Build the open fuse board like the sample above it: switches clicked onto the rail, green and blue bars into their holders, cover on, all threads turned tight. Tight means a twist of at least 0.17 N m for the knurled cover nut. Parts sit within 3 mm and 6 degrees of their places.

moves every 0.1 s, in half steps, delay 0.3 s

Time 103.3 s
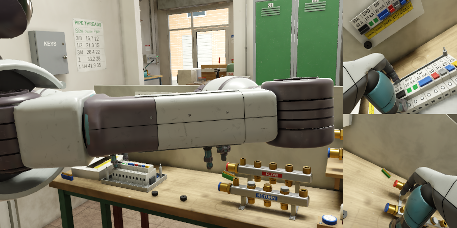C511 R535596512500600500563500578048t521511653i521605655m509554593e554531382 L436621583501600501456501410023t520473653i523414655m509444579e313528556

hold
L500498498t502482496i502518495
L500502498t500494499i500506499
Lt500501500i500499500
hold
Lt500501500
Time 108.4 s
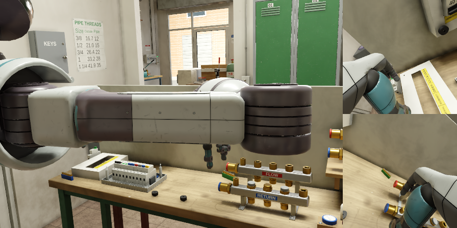C511 R535596512500600500563500578048t521511653i521605655m509554593e544532379 L394603614501600501472501404048t521489653i521396655m509446593e275521564

R506500492
R504502498
hold
hold
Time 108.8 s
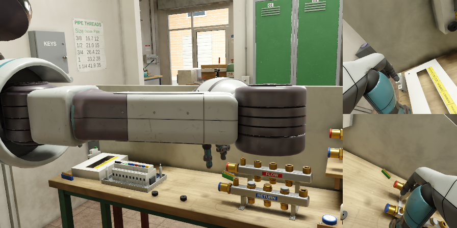C511 R535596512500600500563500578048t521511653i521605655m509554593e542532379 L389603617501600501474502404048t521489653i521396655m509446593e271521565

hold
hold
hold
hold
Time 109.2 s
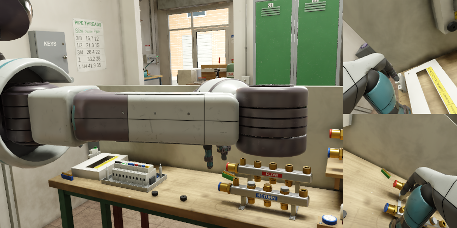C511 R535596512500600500563500578048t521511653i521605655m509554593e542533378 L389603617501600501474502404048t521489653i521396655m509446593e271521565

hold
L498502496500506502500t500501500i500499500
L496506492502514502500t500505500i500495500
L494510486504524504500t500507500i500492500
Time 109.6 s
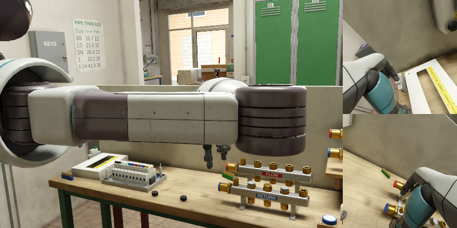C511 R535596512500600500563500578048t521511653i521605655m509554593e542533378 L389603617501600501474501404048t521489653i521396655m509446593e271521565

L491512484504530504500
L489512482504534504500t500504500
L489512480504536504500
L489512478506536504500e469502479
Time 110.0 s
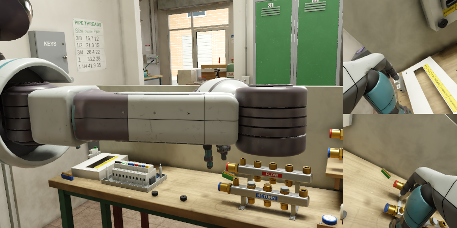C511 R535596512500600500563500578048t521511653i521605655m509554593e542533378 L388605615499600503462502408056t521494653i521390655m509446593e269522563

L489514480506536504500e475500481
L489514480504536504500
L489512480504536502500
L487518478506536502500
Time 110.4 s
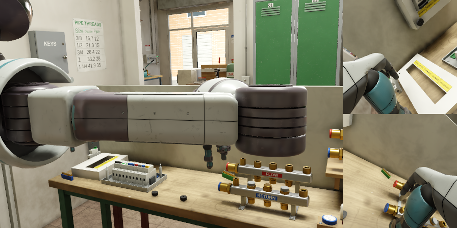C511 R535596512500600500563500578048t521511653i521605655m509554593e542533378 L385607611497600508439504421059t521496653i521388655m509446593e263523559

L487514480506536502500
L489514478506536502500
L489514480506536502500
L487514478506536502500
